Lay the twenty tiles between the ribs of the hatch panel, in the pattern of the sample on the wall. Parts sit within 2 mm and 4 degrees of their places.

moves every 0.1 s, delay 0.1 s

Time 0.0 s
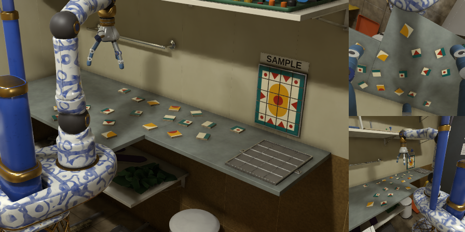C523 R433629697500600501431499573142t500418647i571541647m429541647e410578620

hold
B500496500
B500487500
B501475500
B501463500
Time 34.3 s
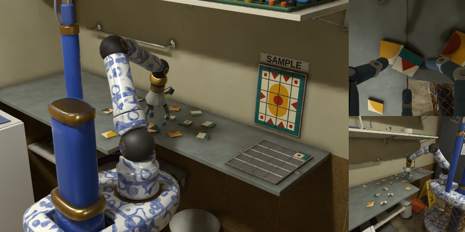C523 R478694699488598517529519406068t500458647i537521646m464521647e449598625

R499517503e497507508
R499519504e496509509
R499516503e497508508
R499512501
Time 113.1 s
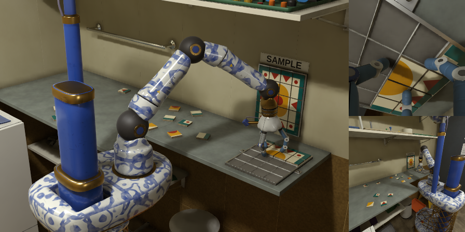C523 R595701647511599502567491574069t500459646i535521646m460523647e515602641

R493485510499492501500m504498500
R487486519499486501500
R482488527498481501500
R476492536497475501500m502499500
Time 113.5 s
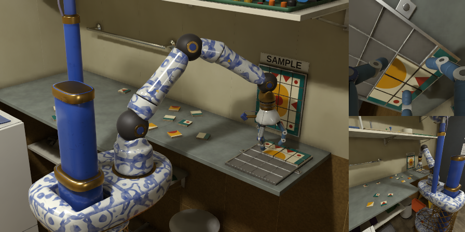C523 R591695653511599502556492582069t500458646i536521646m462522647e510598642

R472496542497471501500e484494511
R471499544497468501500
R470500545497467502500
R470500544497468502500
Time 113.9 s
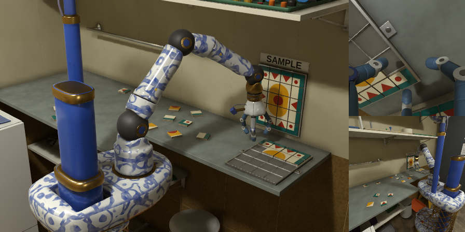C523 R579694670509600501517497599068t500458646i536521646m464521647e504596646

R470500545497468502500
R470500545498468502500
R470500545498468502500
R470499545498468501500
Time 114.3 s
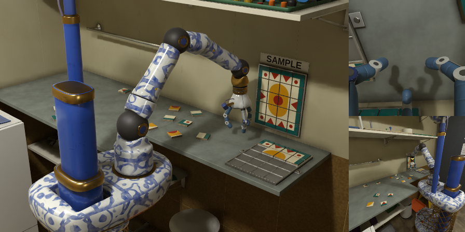C523 R566694689506600501471501596068t500458646i536521646m464521647e500596650

R470500545498468501500
R470500545499468502500
R470500545499468502500
R470500545499468502500e495510518
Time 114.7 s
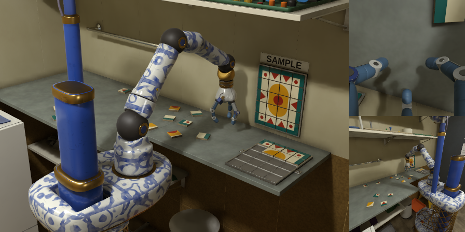C523 R554694708504600500431503572068t500458646i536521646m464521647e499599655

R470501545499468502500
R470500545499468502500
R470500545500468502500
R470501545500468502500
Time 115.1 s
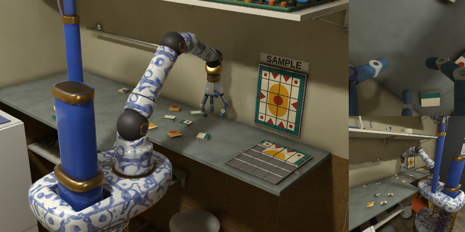C523 R541694726502600499406502533068t500458646i536521646m464521647e497605664

R470502544500469501500
R475503538500473501500
R480503530501478501500
R486503521501485501500
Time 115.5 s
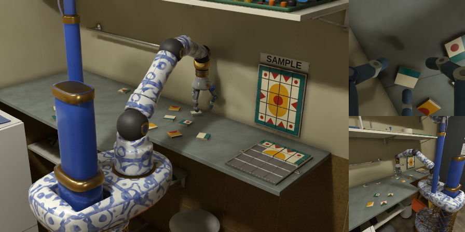C523 R530694743501600499400500492068t500458646i536521646m464521647e497614673

R491502513501490501500
R495501506
R499500502
hold
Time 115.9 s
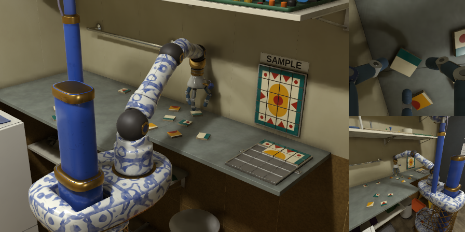C523 R526695748500600500402500479068t500458646i536521646m464521647e496616675

hold
R503509499
R504517499
R503520500
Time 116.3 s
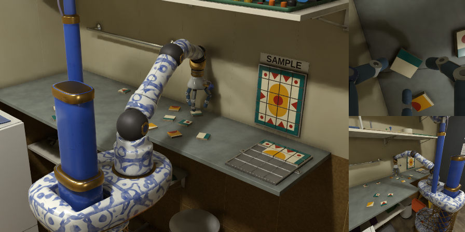C523 R527699748499600500402499480068t500458646i536521646m464521647e497618675

R501516500500500499500
R500512500
R500508500
R500504499
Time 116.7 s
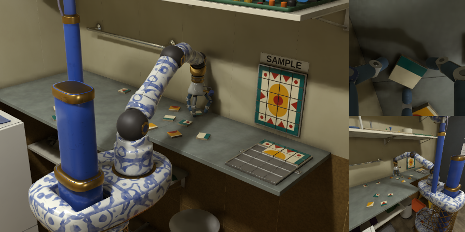C523 R527704748500600500402500480068t500458646i536521646m464521647e498620676

R500502499
hold
Rt500502500i498499500m502499500
Rt500508500i493496500m507496500
Rt500511500i490494500m510494500
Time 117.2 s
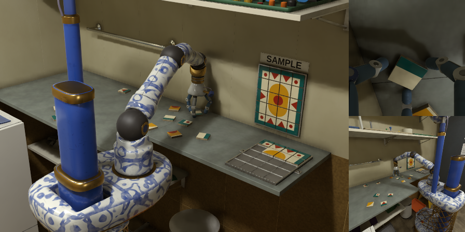C523 R527704748500600500402500480065t500460646i535520646m464521646e498619676

Rt500511500i490494500m510494500
Rt500511500i490494500m510494500
Rt500500499i497499499m503499499
Rt500503498i493496497m508496497
Rt500505497i490494495m512494496
